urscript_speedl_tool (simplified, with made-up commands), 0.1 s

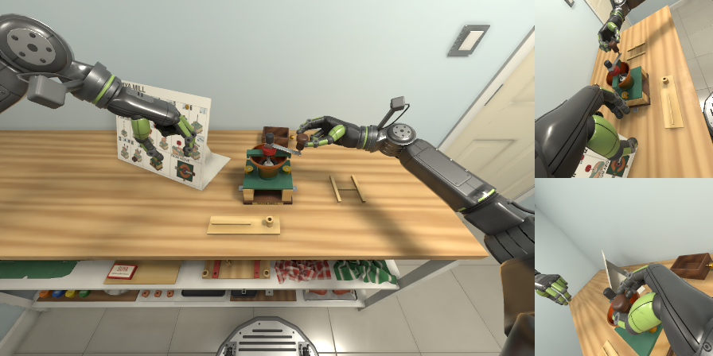R 98 279 416, -92 19 -35, -37 -9 92, 25, tips 15 27 124, 24 66 125, 6 67 125, -10 43 56, -22 42 51. L -208 255 326, -1 100 -2, -91 -1 -42, 40, tips 15 -19 124, 24 -74 125, 7 -74 125, -10 -40 66, -21 -39 60. Base. Head 0 46. Camera 498, 0 72 70, 100 0 0

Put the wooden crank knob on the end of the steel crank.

right: speedl(in_tool([-0.015, -0.001, 0.002, 0.00, 0.00, 0.00]), a=5)
right: rq_move(229)
right: set_thumb([0.000, 0.000, 0.000])
right: set_index([0.000, 0.000, 0.000])
right: set_middle([0.000, 0.000, 0.000])
right: set_ring([0.000, 0.000, 0.000])
right: set_little([0.000, 0.000, 0.000])
left: speedl(in_tool([0.000, 0.000, 0.000, 0.00, 0.00, 0.00]), a=5)
left: rq_move(148)
left: set_thumb([0.000, 0.000, 0.000])
left: set_index([0.000, 0.000, 0.000])
left: set_middle([0.000, 0.000, 0.000])
left: set_ring([0.000, 0.000, 0.000])
left: set_little([0.000, 0.000, 0.000])
set_base([0.000, 0.000, 0.00])
set_head([0.00, 0.00])
